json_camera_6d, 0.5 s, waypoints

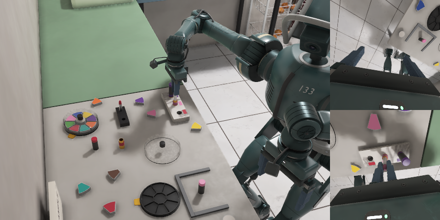R 42 -76 1411, 1 76 65, -35 -60 72, 12. L 273 182 841, 0 77 64, -53 -54 65, 110. Base. Camera 938, 0 -77 -64
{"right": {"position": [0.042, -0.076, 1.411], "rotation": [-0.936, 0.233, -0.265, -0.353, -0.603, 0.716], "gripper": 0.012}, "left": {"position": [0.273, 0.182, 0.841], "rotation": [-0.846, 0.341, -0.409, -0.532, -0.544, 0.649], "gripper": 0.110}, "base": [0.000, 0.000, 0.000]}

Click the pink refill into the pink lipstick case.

{"right": {"position": [0.043, -0.054, 1.431], "rotation": [-0.936, 0.227, -0.270, -0.353, -0.606, 0.713], "gripper": 0.000}, "left": {"position": [0.273, 0.182, 0.841], "rotation": [-0.846, 0.341, -0.409, -0.532, -0.544, 0.649], "gripper": 0.110}, "base": [0.000, 0.000, 0.000]}
